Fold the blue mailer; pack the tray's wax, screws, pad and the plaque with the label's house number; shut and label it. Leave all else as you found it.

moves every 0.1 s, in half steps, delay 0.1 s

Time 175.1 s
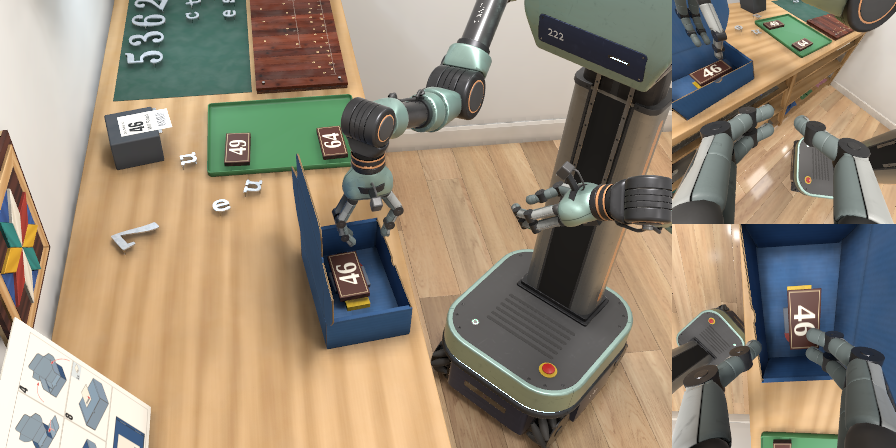C544 R508749509503599487403500477047t500468645i512531647m488531646e551719576 L578733509440557556562489578021t500520645i512481647m488481646e663743521

R518484516t500502500i500498500m500498500
R506494506494500497500t500506499i500495499m500496499
Rt500501500i500499500m500499500
Rt500505499i500496499m500497499
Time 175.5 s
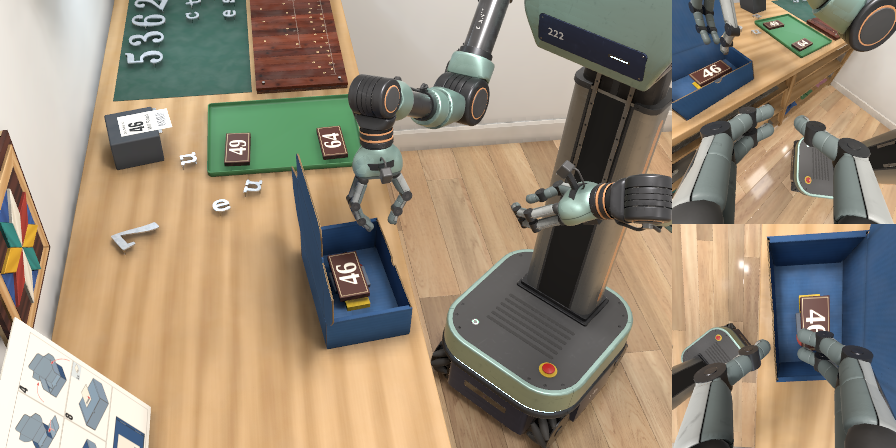C544 R512745513507596471403500477028t500477645i512522646m488523646e554727583 L578733509440557556562489578021t500520645i512481647m488481646e663743521

Rt500506498i500495499m500495499
Rt500500501i500500501m500501500
Rt500502500i500498500m500499500 B500503498
Rt500498501i500501501m500502501 B501510489
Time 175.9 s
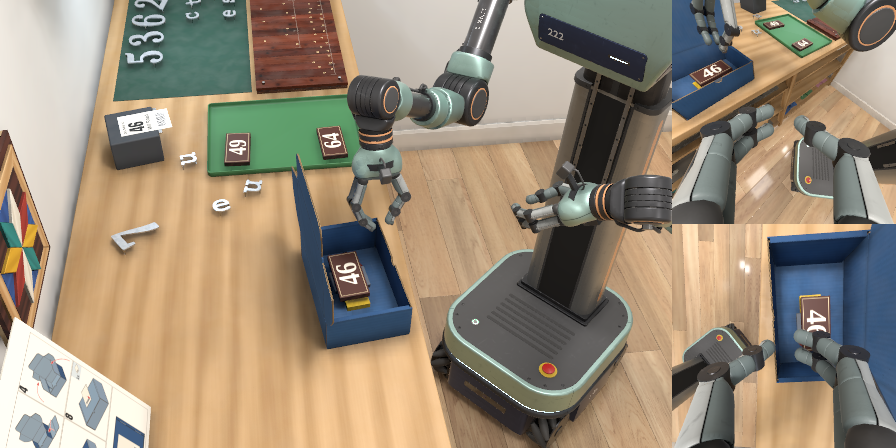C544 R512746513507596471403500477020t500482644i512519646m488519645e554727583 L578733509440557556562489578021t500520645i512481647m488481646e663743521

Rt500503499i500497499m500498500 B502522475
Rt500500501i500499500m500501501 B504535461
Rt500503499i500497499m500498499 B505546448
Rt500498501i500501501m500499501 B507555438
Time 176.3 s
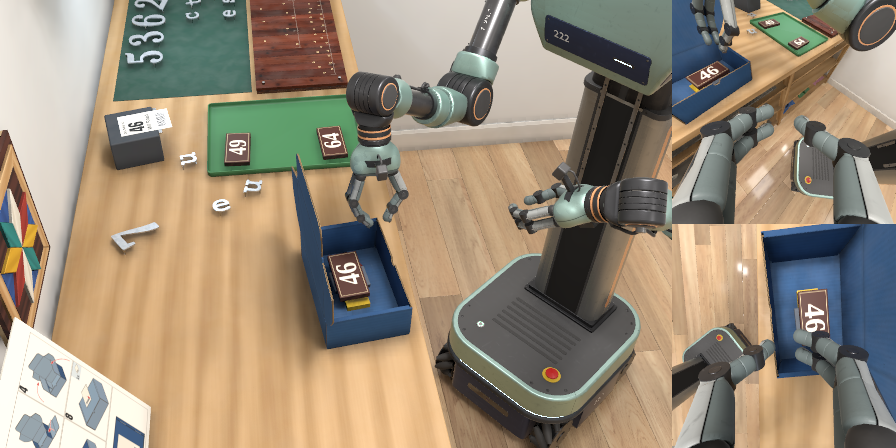C544 R511746516506595471401500483020t500482645i512518646m488520646e558727582 L576733508443557559567489574021t500520645i512481647m488481646e663743513

B508562430
R500498500 B510567424
B510569421
B510568422
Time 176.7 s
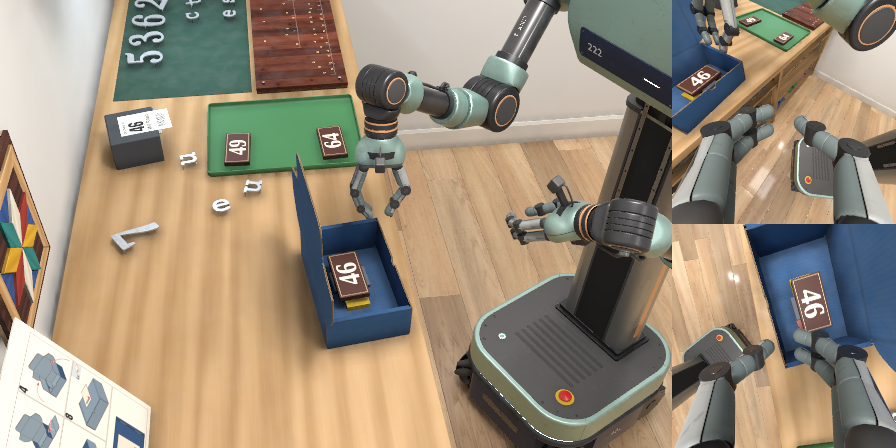C544 R512745521500596471400500502021t500480646i512519647m488519647e570727577 L574733500456557569580490560021t500520645i512481647m488481646e660743490

B509566424
B508559431
B507552440
B505543451
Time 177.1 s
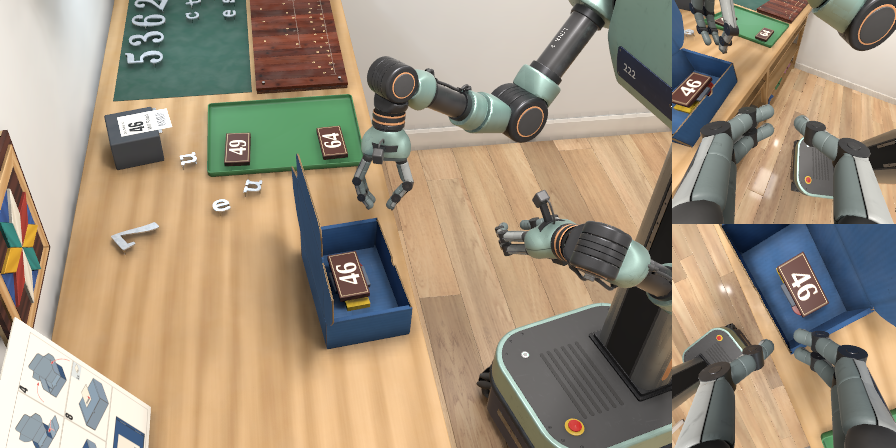C544 R513745526493596472403500524022t500480646i512519647m488519647e582727570 L570733493472557577591489541021t500520645i512481647m488481646e651743465

B504533462
B502521476
hold
hold
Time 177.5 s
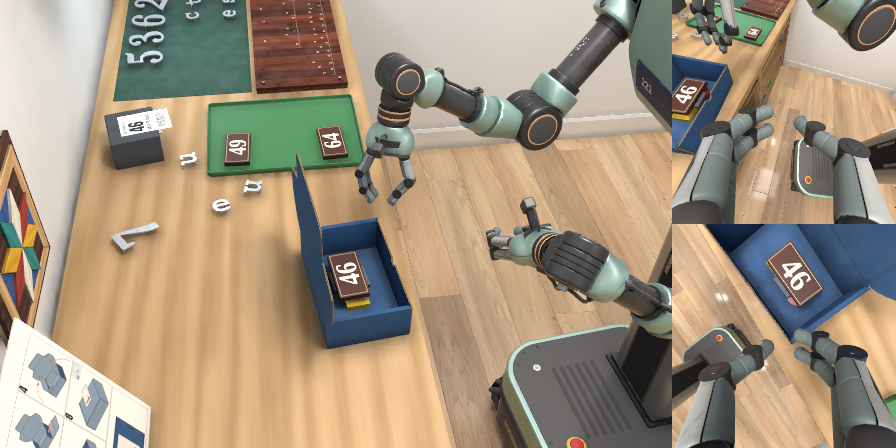C544 R514745529490596473406500534022t500480646i512519647m488519647e588727565 L567733490481557580595489530021t500520645i512481647m488481646e644743453

hold
hold
hold
hold
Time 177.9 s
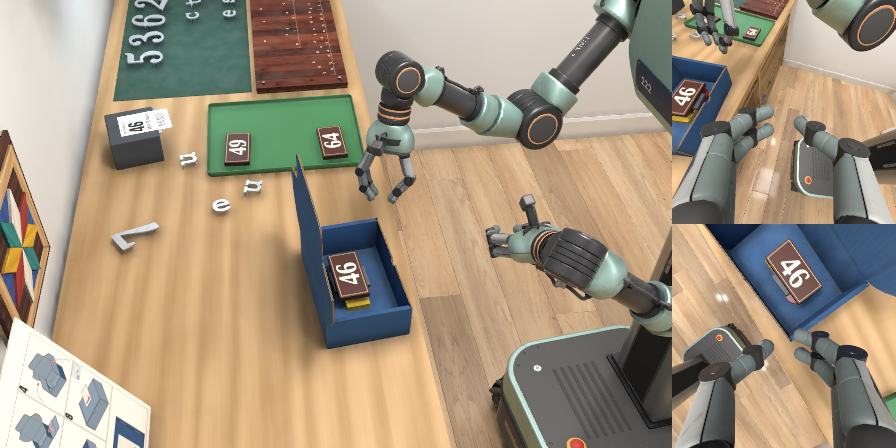C544 R514745531490596472406500535022t500480646i512519647m488519647e588727565 L567733491481557580595489530021t500520645i512481647m488481646e645743453

hold
hold
hold
R477464530487492505500 L462492477493496505500
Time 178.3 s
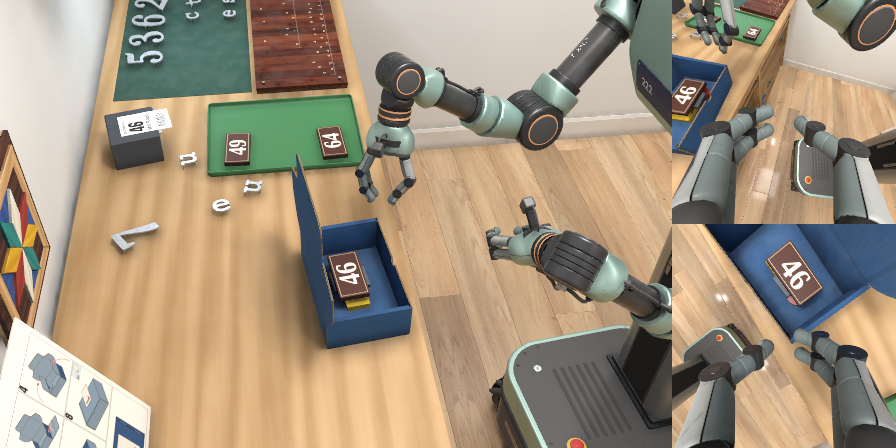C544 R514745530490596472406500535022t500480646i512519647m488519647e588727565 L567733490481557580595489530021t500520645i512481647m488481646e645743453

R451432554475482513500 L423488451486492509500
R432412573467478517500 L401484440483490512500
R434418565467478517500 L402486445483490512500
R432420527467480519500 L404484443482490514500
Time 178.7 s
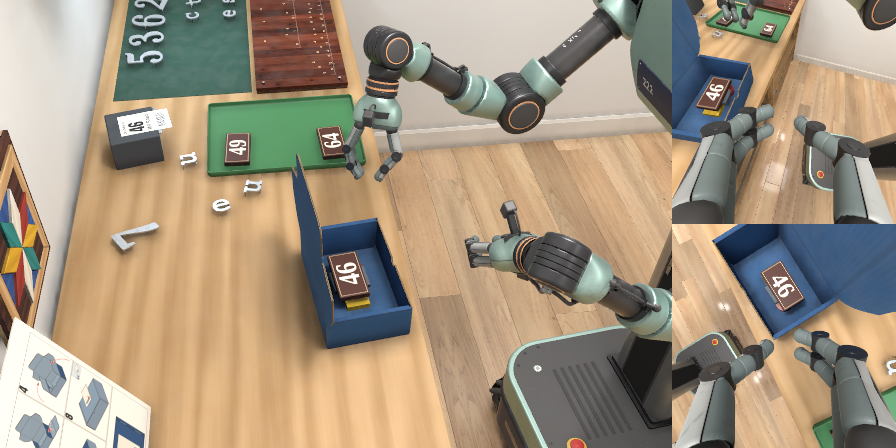C544 R506735538487590458403498525022t500480646i512519647m488519647e579723578 L554732482475562575594496535021t500520645i512481647m488481646e635739450

R425422485466480521500 L403482439482490514500
R420426455468482521500 L404482437482490514500
R418430448470482524500 L404486437482490514500
R418432446470484524500 L404490443482490514500
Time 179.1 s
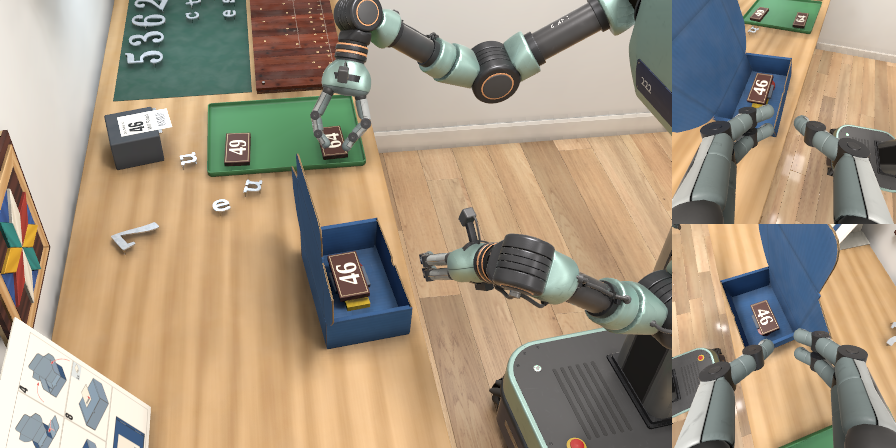C544 R488717536483574435401488512022t500480646i512519647m488519647e566708586 L531729468463568564591511541021t500520645i512481647m488481646e618728447

R423434450472486524500 L403492449483490512500
R452456468482492516500 L402496455485488513500
R483480486 L398502454484488515500
R501498496498500502500 L395508455482488516500
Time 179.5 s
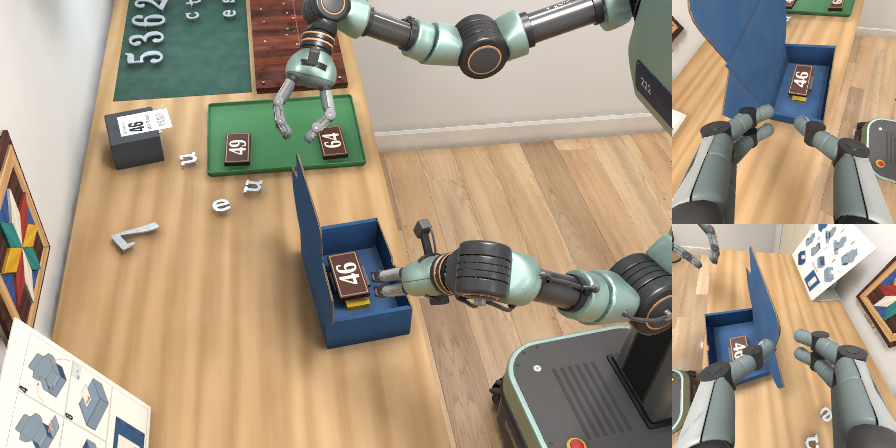C544 R475706528481561423403477506022t500480646i512519647m488519647e561696584 L513728458455570555587521544021t500520645i512481647m488481646e609720448

L400508461482490514500
L434506475488492509500
L474500490495496505500
R506498501
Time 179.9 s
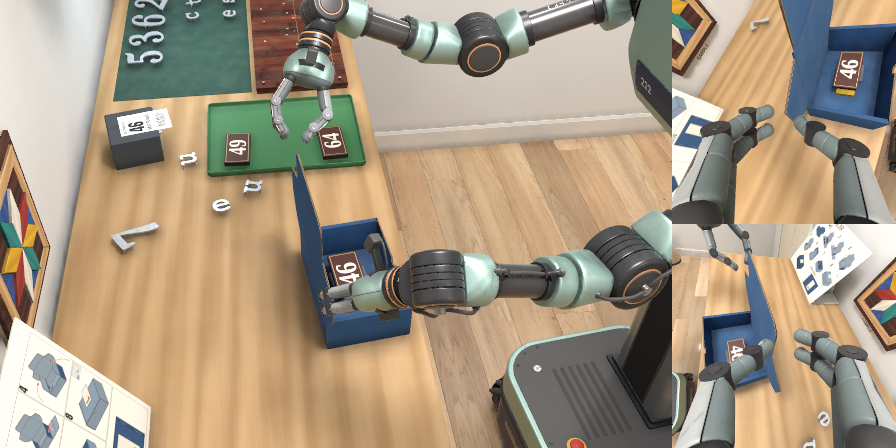C544 R474706527480560422403476506022t500480646i512519647m488519647e561696584 L494730449446571544582533547021t500520645i512481647m488481647e599707449

hold
hold
hold
R503514480 L497514514
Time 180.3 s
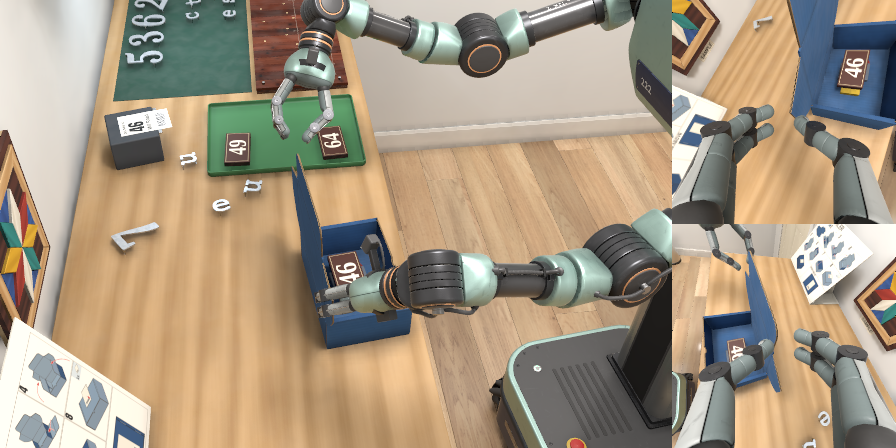C544 R474706527480560422403476506022t500480646i512519647m488519647e561696584 L493730449445571544581534547021t500520645i512481647m488481647e599707449

R505532460 L494530525
R512542447 L495538530
R513538452 L495538530
R511524470 L497536530
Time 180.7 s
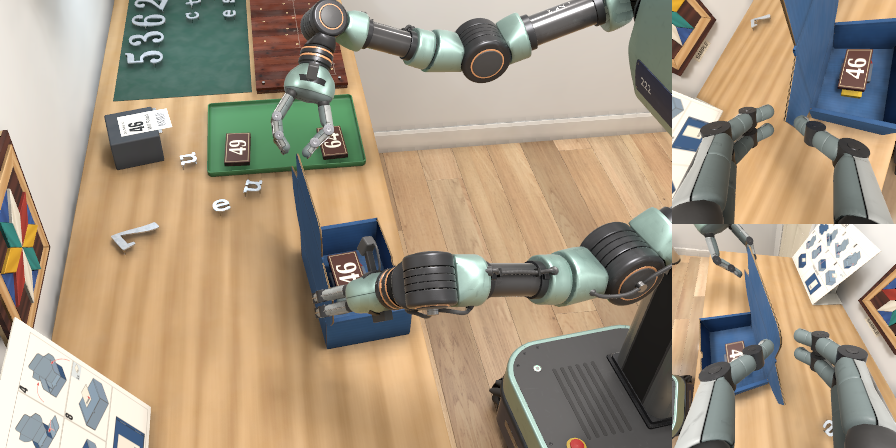C544 R475712521481560422403476506022t500480646i512519647m488519647e562698580 L492735453445571544581534547021t500520645i512481647m488481647e599709452

Rt500505500i500495500m500495500 L498532528t500497500i500505499m500504500
Ri500494500m500494500 L499520520t500496500i500506499m500505500
Rt500506500i500494500m500494500 Lt500496500
Rt500506500i500494500m500494500 Lt500496500i500505500m500505500
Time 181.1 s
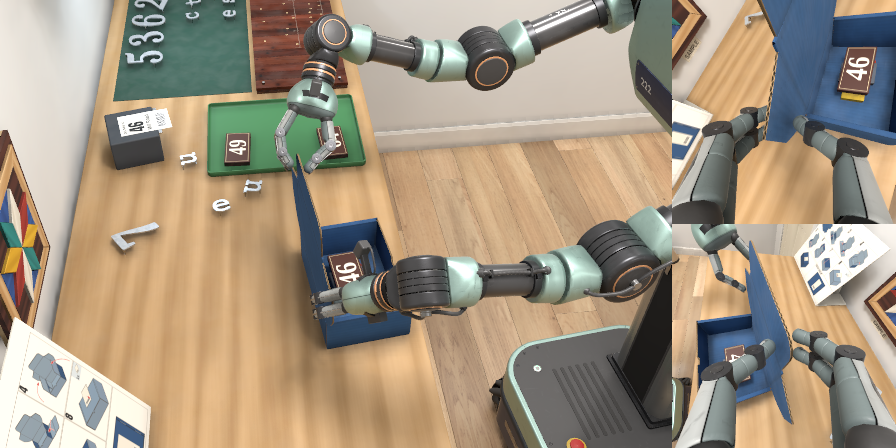C544 R476715517480560422403476506016t500483646i512516647m488516647e564700578 L490742458445571544581534547017t500518645i512484647m488483647e599711455

Rt500505500i500494500m500494500 Lt500496500i500504500m500505500
Rt500505500i500494500m500494500 Lt500496500i500504500m500505500
Rt500505500i500494500m500494500 Lt500496500i500505500m500505500
Rt500506499i500495499m500495499 Lt500496500i500505500m500505500
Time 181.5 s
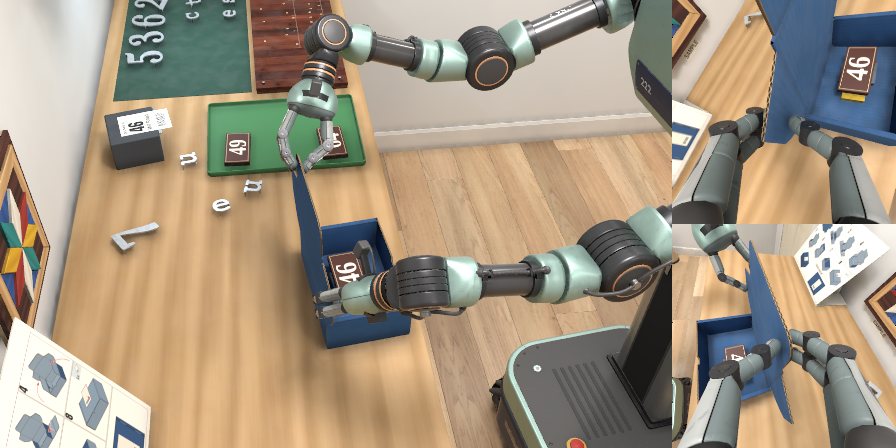C544 R476715517480560422403476506003t500489646i512509647m488509647e564700578 L490742458445571544581534547007t500513645i512489646m488489647e599711455

Rt500508496i500493497m500493497 Lt500496500i500505500m500505500
Rt500515491i500487493m500488493 Lt500499500i500501500m500501500
Rt500521487i500482490m500483490 Lt500492496i500506497m500506497
Ri500483491m500484491 Lt500484492i500512494m500512494
R504496501499500504500t500521489m500484492 Lt500479488i500516491m500516491
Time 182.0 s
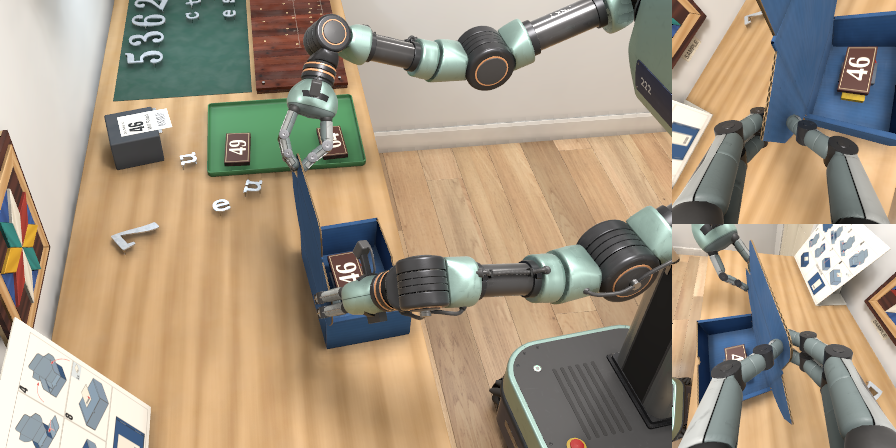C544 R476715517480560422403476506000t500492645i512507647m488507646e564700578 L490742458445571544581534547001t500511646i512492647m488492647e599711455

R511498505496496516500t500520489
R517500506495490530500 Li500516492m500516492
R521502507494488536500 Lt500481490
R521504507493488537500
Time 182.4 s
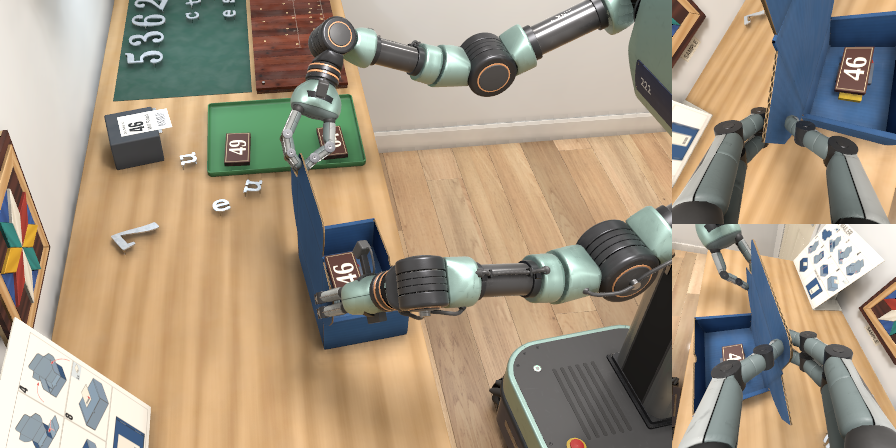C544 R478715517476555420407464503000t500492645i512507647m488506646e567708580 L490742458445571544581534547000t500509644i512494646m488494646e599711455

R521506507495488538500
R519508506497488538500
R517510506497490538500i500480490m500486493
R517512506497490538500
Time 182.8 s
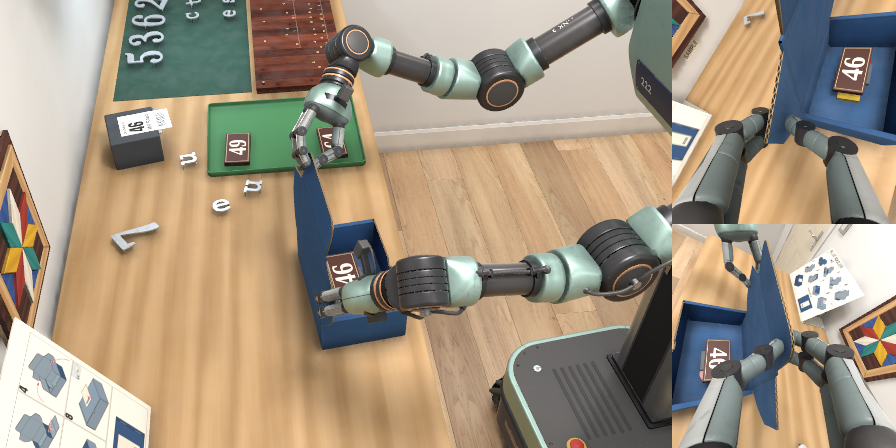C544 R481716518471546416418443498000t500492644i512509647m488505646e572716582 L491742458445571544581534547000t500509644i512494646m488494646e599711455

R515516506499490539500
R515520506502490537500
R513524505502492537500t500519490i500477488m500488494
R511526505503492540500
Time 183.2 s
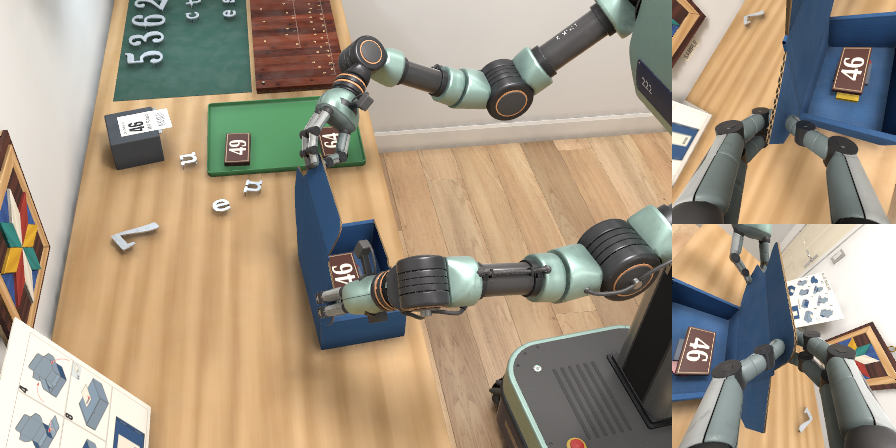C544 R484717518465536413436423494000t500493644i512511648m488505646e578723585 L491742458445571544581534547000t500509644i512495645m488494646e599711455

R509528504503494540500
R507530504506494538500
R505532503506496538500
R505532503506496538500
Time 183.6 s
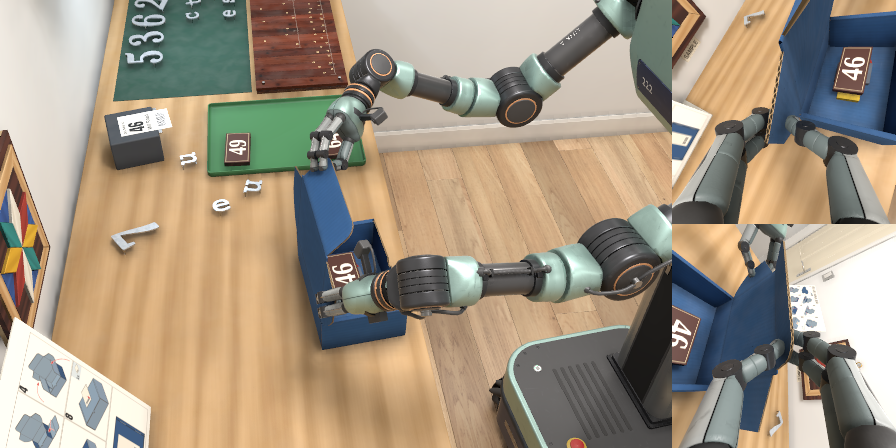C544 R486720519461526412460409491000t500493644i512510647m488505646e583729586 L491742458445571544581534547000t500509644i512494646m488494646e599711455

R503530503506498538500
R503526503506498538500
R502528502505500540500i500480491m500486494
R500526500505500540500
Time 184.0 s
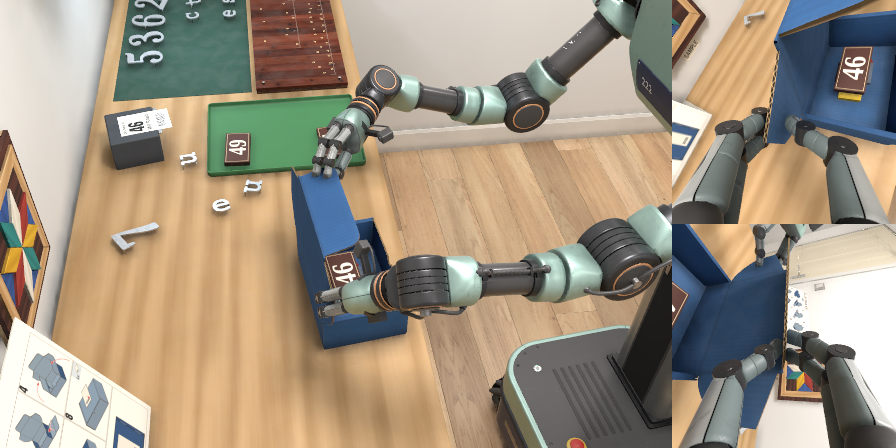C544 R487724519457517411486402488000t500493645i512508646m488506646e588733587 L491742458445571544581534547000t500509644i512494646m488494646e599711455

R500526500506502538500
R498524500504504538500
R496526501504504538500
R494526501506506538500
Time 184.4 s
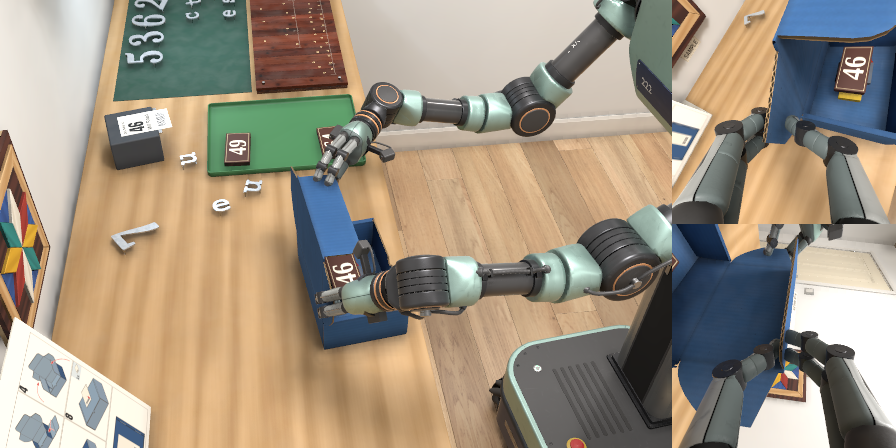C544 R487728519453506412514402486000t500492645i512507646m488506646e591735587 L491742458445571544581534547000t500509644i512494646m488494646e599711455

R494524499506506538500
R492522498504506538500
R490522498501506539500t500521488i500482492
R488522497499508539500
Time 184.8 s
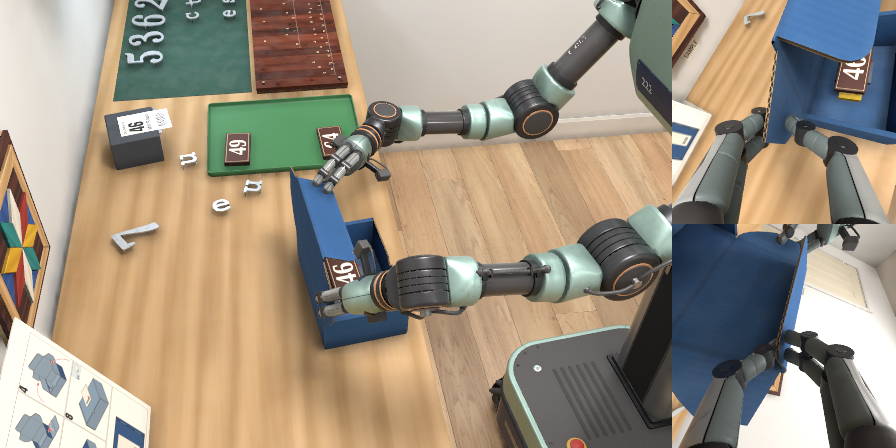C544 R485732519450492414543411483000t500491645i512507646m488506646e592735586 L491742458445571544581534547000t500509644i512494646m488494646e599711455

R488520497497508538500
R490518498498508534500
R492512500499506522500
R498506502501504504500t500517491i500486494m500490495
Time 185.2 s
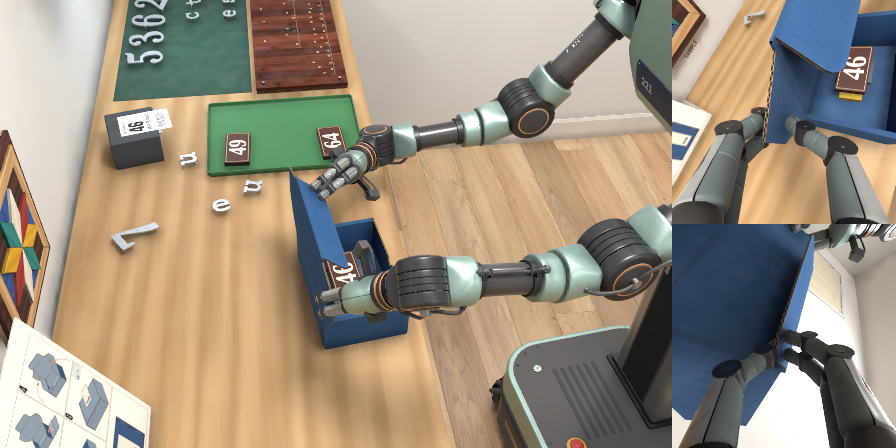C544 R483734518451478416562423483000t500491646i512507646m488505646e589733584 L490742458445571544581534547000t500509644i512493646m488494646e599711455

R506498501504498482500t500506497i500495498m500496498
R513490505505496462500t500499500i500501500m500501500
R515484506503494451500t500498500i500502500m500502500
R513482505501494449500t500497500i500503500m500503500
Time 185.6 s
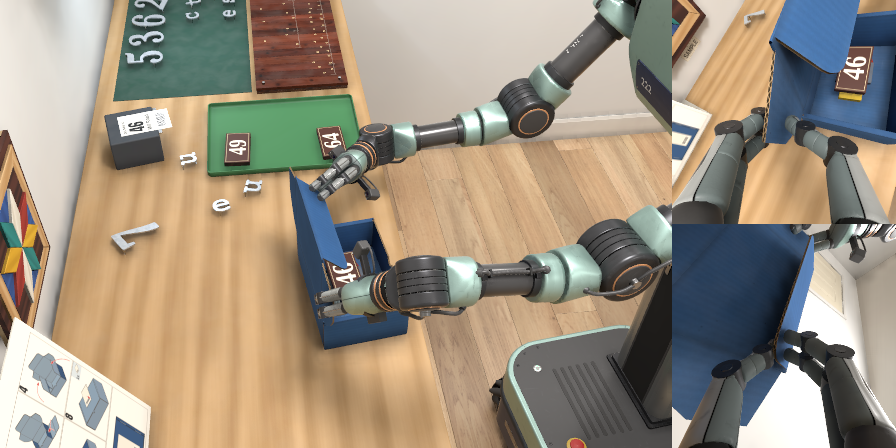C544 R484734518450484415556419483000t500490646i512508646m488506646e591734585 L490742458445571544581534547000t500509644i512493646m488494646e599711455

R512480503499494451500t500496500i500504500m500503500
R510478502497494450500t500491500i500510500m500511500
R508476502497494450500i500511500m500512500
R506472501495496450500i500511500m500512499
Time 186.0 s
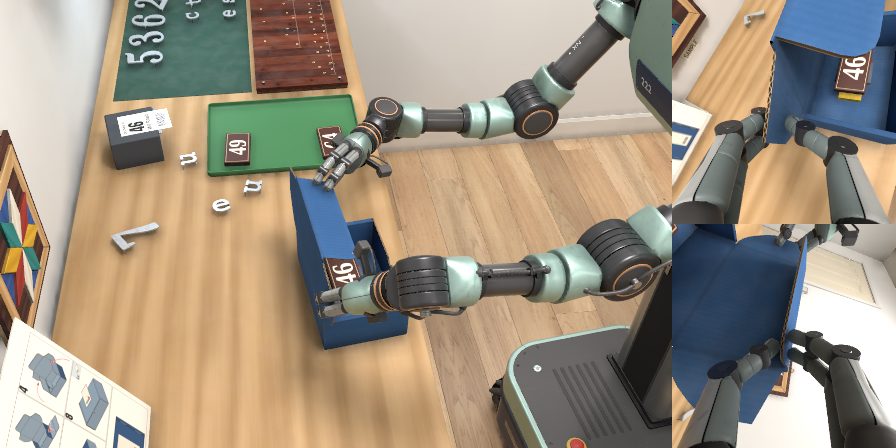C544 R486730519452503413521403485014t500484646i512516646m488514646e592735587 L490742458445571544581534547000t500509644i512493646m488494646e599711455

R506472501495498450500i500508500m500504500
R504474501494498454500i500503500m500499500
R502482500497500470500i500498500
R503490505499500487500i500495500
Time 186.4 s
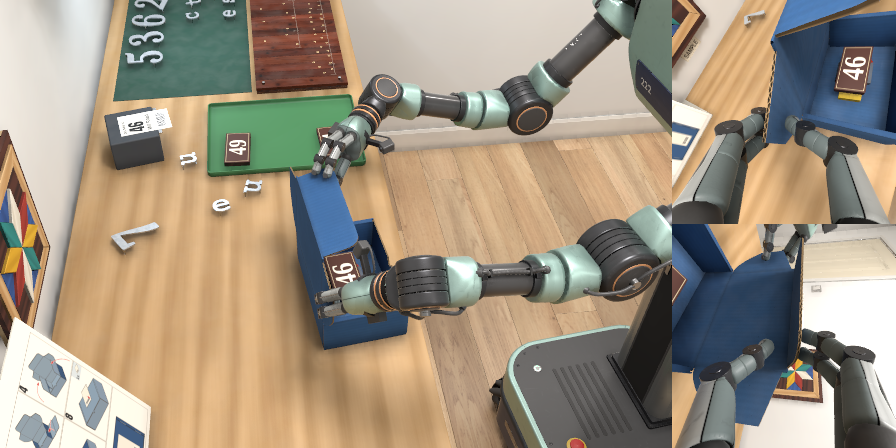C544 R487726519456515412492401487026t500480646i512525646m488521646e589733587 L490742458445571544581534547000t500509644i512494646m488494646e599711455

R517492526499500494500i500495500
R527486551499500494500
R535486563498500491500
R532486567499500487500i500498500
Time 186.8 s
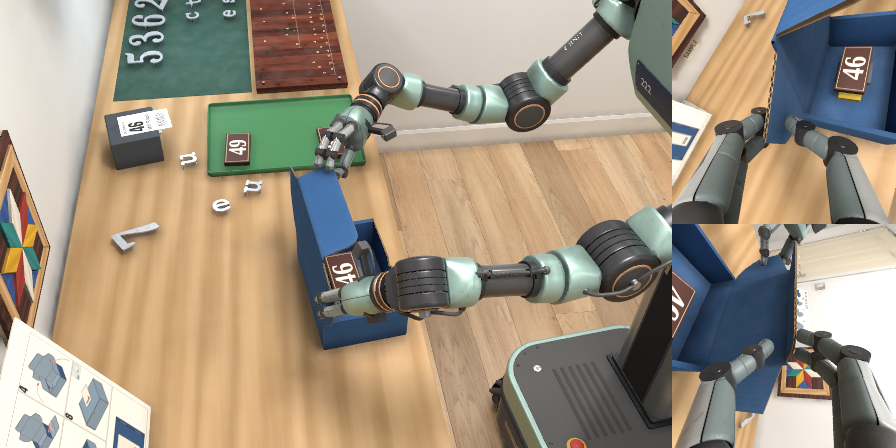C544 R489724524457518412484402488023t500480646i512521646m488519646e590734592 L490742458445571544581534547000t500509644i512494646m488494646e599711455

R508488561503504470500
R483492558505510452500
R467492554507514444500
R465496554509518443500
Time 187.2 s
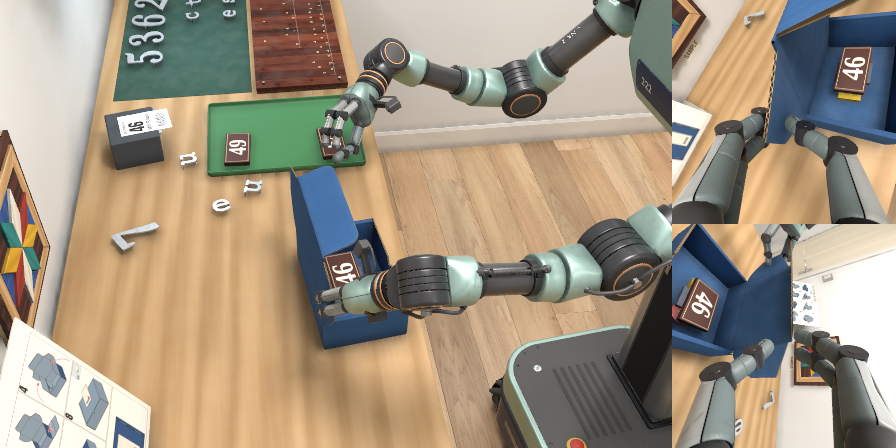C544 R491723537459528413464408487022t500480646i512519646m488519646e589733602 L491742458445571544581534547000t500509644i512494646m488494646e599711455

R465498543509520443500
R462504530509524443500
R457512507511526445500
R452520485512528447500
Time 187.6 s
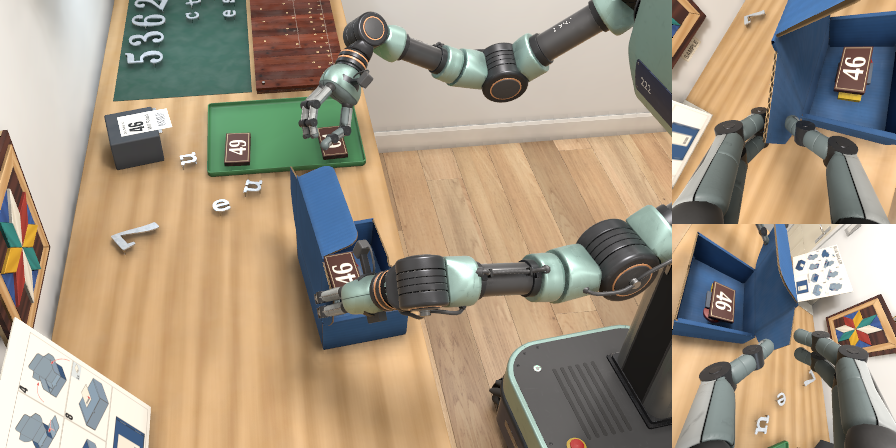C544 R483724547463549421429431490022t500480646i512519646m488519646e578723603 L490742458445571544581534547000t500509644i512494646m488494646e599711455

R449524474514530450500
R451524474512532456500
R471514485508522473500
hold
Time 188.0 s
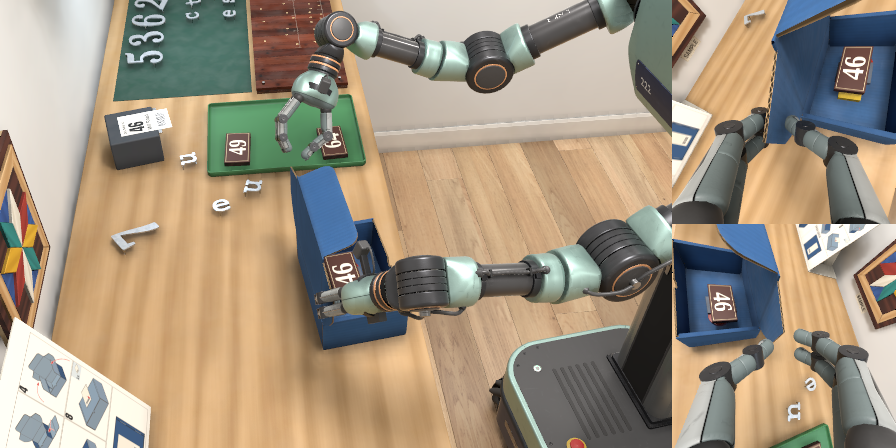C544 R471730542470569435407464504022t500480646i512519646m488519646e566707589 L490742458445571544581534547000t500509644i512494646m488494646e599711455

hold
R506496501500500500500
hold
hold
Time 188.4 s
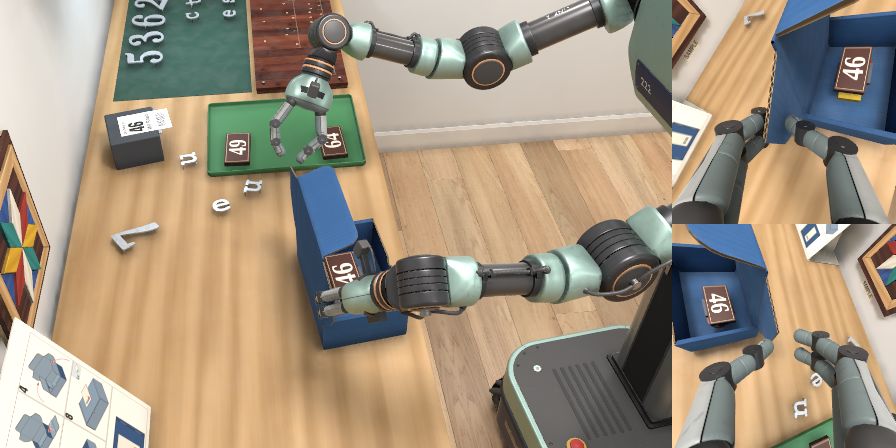C544 R471730542470571436406466506022t500480646i512519646m488519646e565707589 L491742458445571544581534547000t500509644i512494646m488494646e599711455

hold
hold
L504494501
hold
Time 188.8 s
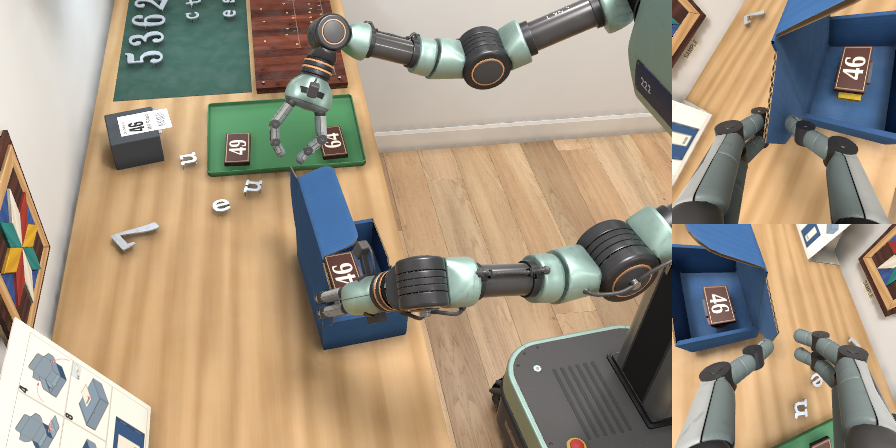C544 R470730542470571436406466506022t500480646i512519646m488519646e565707589 L490742458445571544581534547000t500509644i512494646m488494646e599711455

R504496499
hold
hold
hold
R503512488 Lt500484492i500514493m500512494
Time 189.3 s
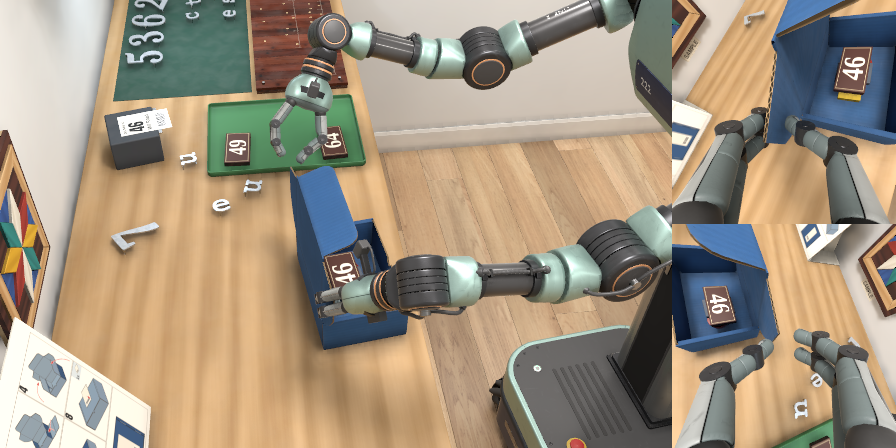C544 R471730542470571436406466506022t500480646i512519646m488519646e566707589 L490742458445571544581534547000t500509644i512494646m488494646e599711455

R503528476500498500500 Lt500486493i500513494m500510495
R507538469 Lt500488494i500511495m500509496
R507536469 Lt500489495
R509536469 Li500510495m500508496
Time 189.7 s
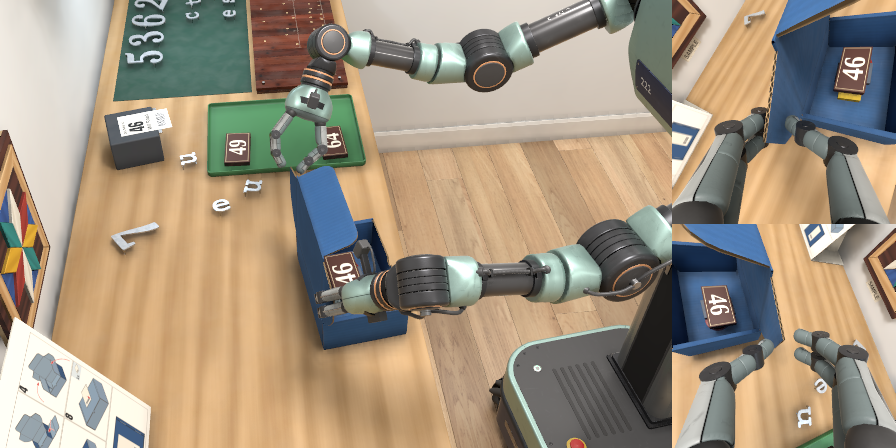C544 R471735538471571435406466505022t500480646i512519646m488519646e566707587 L490742458445571544581534547000t500509644i512493646m488494646e599711455

R509532471t500506499i500496500m500497500 Lt500490496i500509496m500508497
R508520483m500496500 Lm500507497
Rt500506499i500495500m500496500
R504498501t500505500i500495500m500496500 Lt500490496
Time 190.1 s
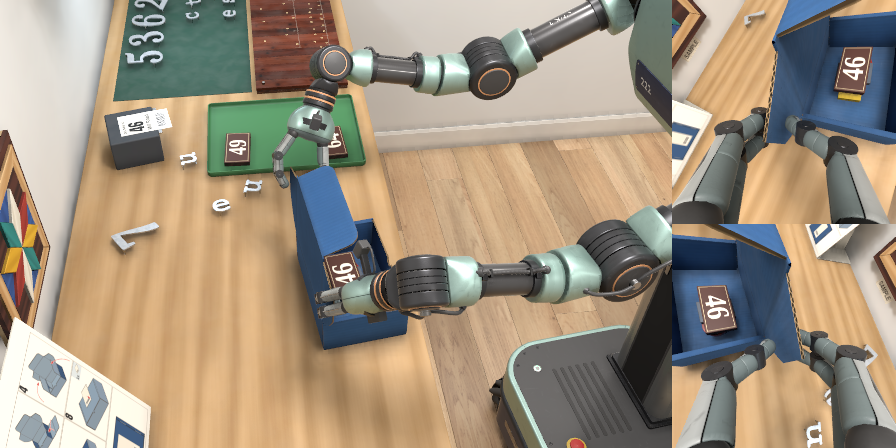C544 R472742533471571436406466505015t500484645i512516646m488516646e568709584 L490742458445571544581534547000t500509645i512493646m488494646e599711455

Rt500504500i500495500m500496500 Lt500491496
Rt500504500i500495500m500496500
Rt500505500i500495500m500496500
Ri500495500m500496500
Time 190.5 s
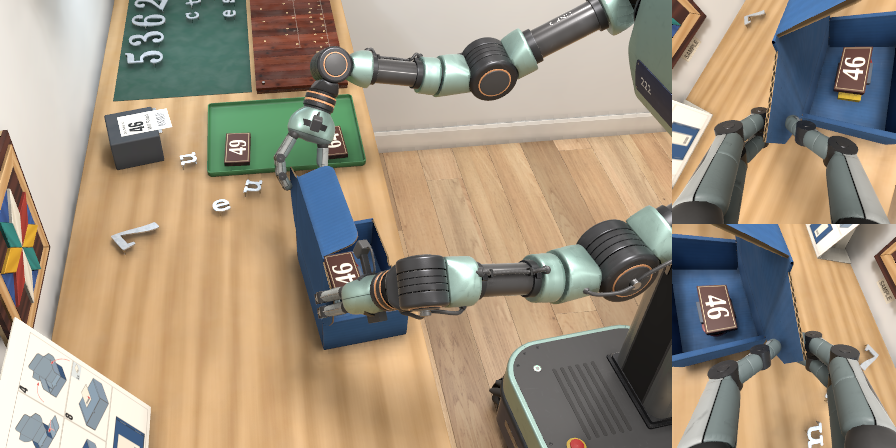C544 R472742533471571436406466505006t500489645i512511647m488513646e568709584 L490742458445571544581534547000t500509645i512493646m488494646e599711455

Rt500504500i500495500m500496500
Rt500499500i500500499m500495500
Rt500504498i500496498m500498499
Rt500508496i500494497m500496498
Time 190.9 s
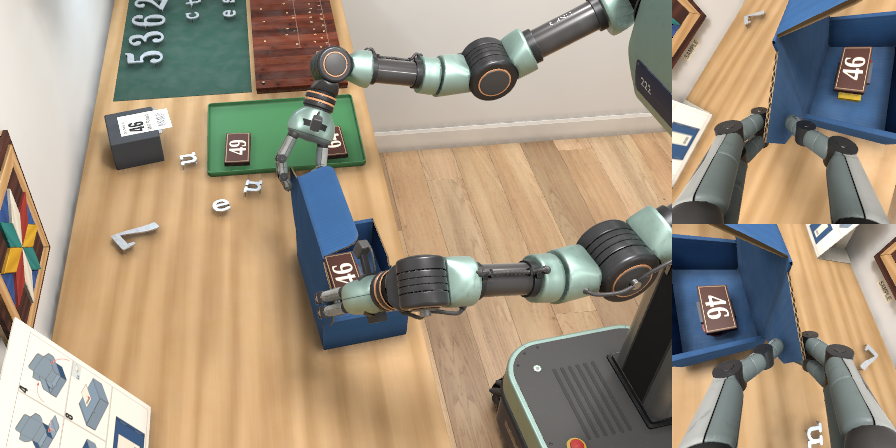C544 R472742533471571436406466505001t500491646i512509647m488510647e568709584 L491742458445571544581534547000t500509645i512493646m488494646e599711455

R504498501500502498500t500512494i500491496m500494496 L504496501500498500500
R512496501500516490500t500511495 L509496504504484493500
R520496501501530480500m500493497 L517496508508468481500i500508496m500507497
R527496498500538475500i500492497 L522496511514460476500
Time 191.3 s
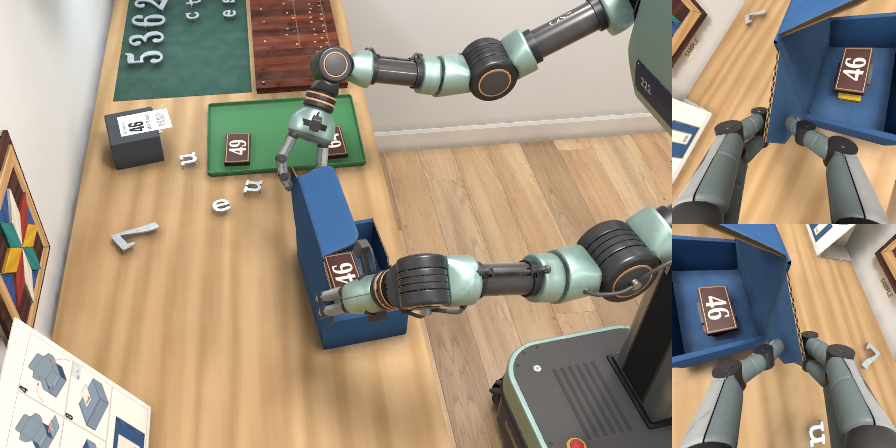C544 R472742533471572437405468508000t500492645i512508646m488509646e568710583 L491741458445572542580532550000t500509645i512494646m488493646e599712456

R528496496496540474500 L523496516515460479500i500507497
R528498492492540473500m500491497 L522498519519460482500m500509496
R529500488488540473500 L521498523522460483500
R530500486483538474500 L518498527526462483500
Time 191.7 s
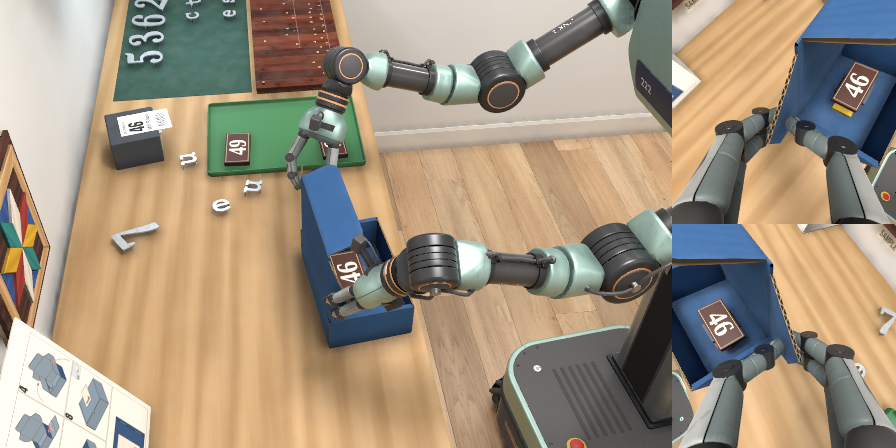C544 R478742533467577445408488538000t500493644i512507646m488511647e573717581 L496742460445577533563512577000t500509645i512495646m488491647e603718460

R529500482481538475500 L518498529528462486500t500493497m500512495
R527500480478538479500 L516500530531462491500
R524502477475538482500 L512500529532462495500m500510496
R522504476471536483500 L510502529531464497500t500492496m500508497
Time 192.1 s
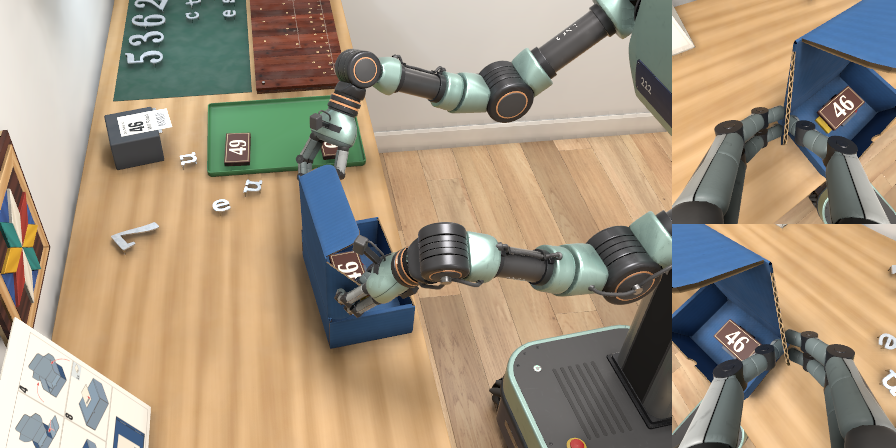C544 R482742531465576445420507560000t500494644i512508646m488510646e577721580 L498742464443576532543494590000t500509645i512494646m488493646e606722463

R520506476469536485500 L509502531533464499500
R518506477467536490500 L505504530534464506500
R518508475466534494500 L503504530532466512500
R518510475465530502500 L505506530531470517500t500490495m500506498
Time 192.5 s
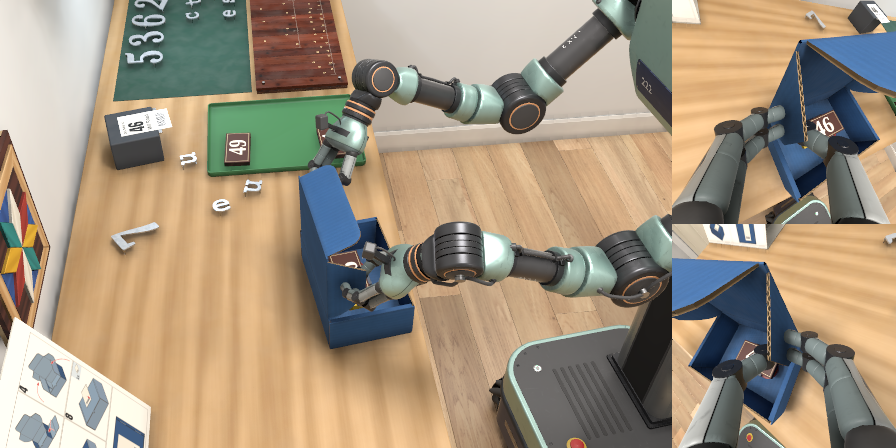C544 R486742526455566440442530576000t500492645i512507646m488509646e587730579 L500742470433567532516471594000t500511645i512494646m488494646e614731468

R521514478463526510500 L509510531529474525500
R526520483466516521500 L516518528523482536500
R529526488470508532500 L521524525513492542500
R530532493476502542500 L526530522503498548500
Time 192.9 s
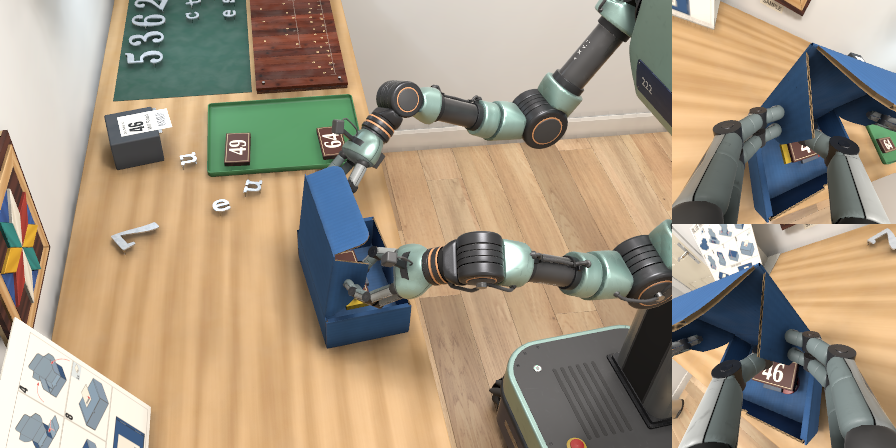C544 R489744524441551437452541578003t500490646i512510647m488512647e597738579 L501744473419551528506459591004t500511646i512492646m488489647e623738473

R532534495483496545500 L527534518495504548500m500513495
R529536498492492545500 L525536514488506544500
R526538502496492544500 L522538509484508542500
R519536506507492543500 L520536503475508535500
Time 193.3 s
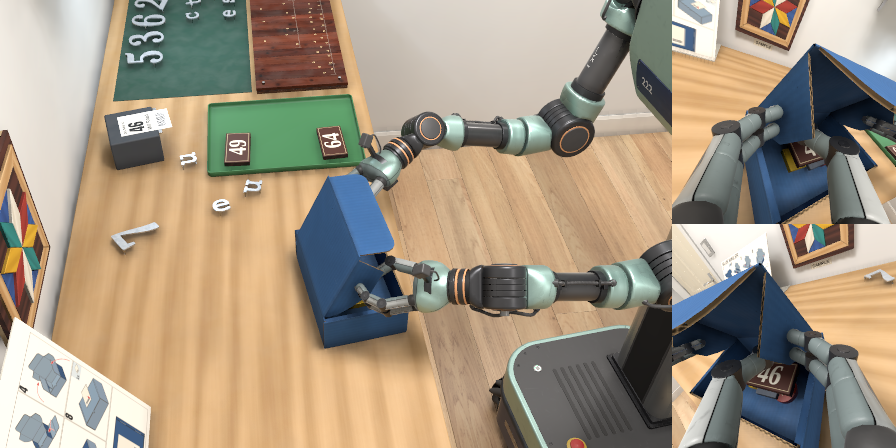C544 R494751525428522434440530575004t500491646i512511647m488513647e615745583 L507750475406522525518470594004t500511645i512491646m488488647e640745478

R514532511516492539500 L519534496467508527500
R508520508515494526500 L513522497474506515500
R505508503 L506512499
hold
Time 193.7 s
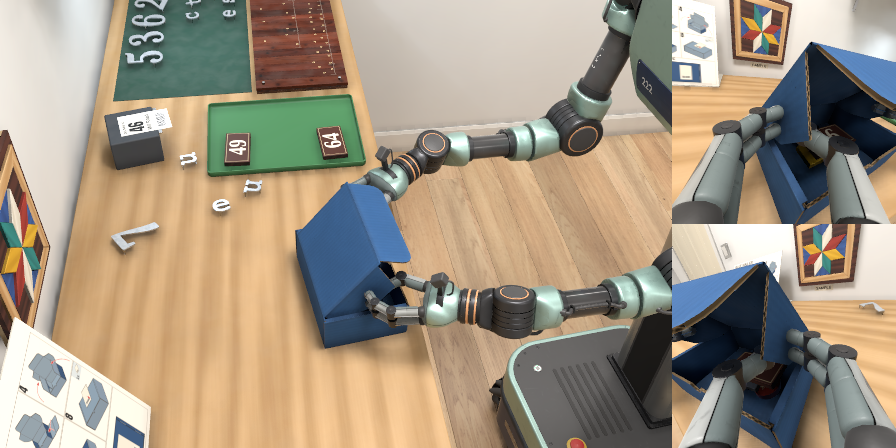C544 R496756527426511433434510575001t500492645i512510647m488511647e617746585 L509755474404511524523490597001t500510645i512492646m488490647e644746478

hold
R503500497502498500500 L505500505495502497500t500492497i500508497m500509497
Rt500508497i500491497m500492497 L507498506489502493500t500497499i500503499m500504499
Rt500507497m500493497 L507498506491502494500t500501500i500499500m500499500
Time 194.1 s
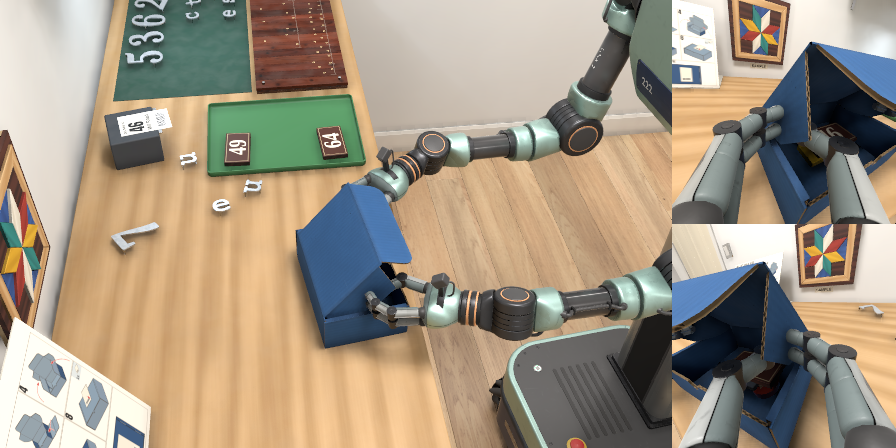C544 R497756527426510433434509575001t500492645i512510647m488511647e617746585 L510755474404513524524493597002t500510645i512492646m488490647e644746478

Rt500506497i500492497m500494497 Lt500502500i500498500m500498500
Rm500494498 Lt500503500i500498500m500497500
Rt500505498i500493498m500495498 L505500503t500500499i500501500m500501500
L529496507t500503500i500498500m500498500
